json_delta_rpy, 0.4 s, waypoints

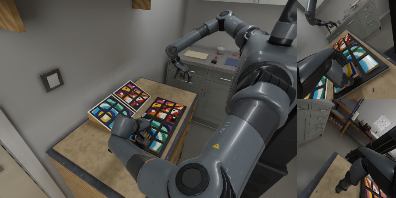R 420 -337 125, 0 -1 -100, -100 0 0, 91, tips 16 -7 124, 28 100 125, 6 100 125, -13 40 66. L 416 220 70, 1 -10 -99, -2 99 -10, 45, tips 17 -16 123, 26 -78 124, 6 -77 125, -13 -42 57. Base. Camera 186 631 645, 37 -71 -60, -88 -48 3

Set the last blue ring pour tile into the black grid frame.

{"right": {"position": {"x": -0.3, "y": -0.2, "z": 0.0}, "rotation": {"roll": 0.0, "pitch": 0.0, "yaw": 0.1}, "thumb": {"thumb_x": 0.1, "thumb_y": 0.0, "thumb_z": 0.1}, "index": {"index_x": 0.3, "index_y": -0.1, "index_z": 0.2}, "middle": {"middle_x": 0.0, "middle_y": 0.2, "middle_z": 0.0}, "ring": {"ring_x": -0.2, "ring_y": -0.2, "ring_z": -0.6}}, "left": {"position": {"x": -1.8, "y": -0.8, "z": -3.9}, "rotation": {"roll": 0.0, "pitch": 0.0, "yaw": -0.5}, "grip": 0.31, "thumb": {"thumb_x": 0.5, "thumb_y": -13.8, "thumb_z": -2.0}, "index": {"index_x": 0.0, "index_y": 5.6, "index_z": -0.7}, "middle": {"middle_x": 0.0, "middle_y": 8.0, "middle_z": -1.0}, "ring": {"ring_x": 0.0, "ring_y": -0.5, "ring_z": -0.5}}}
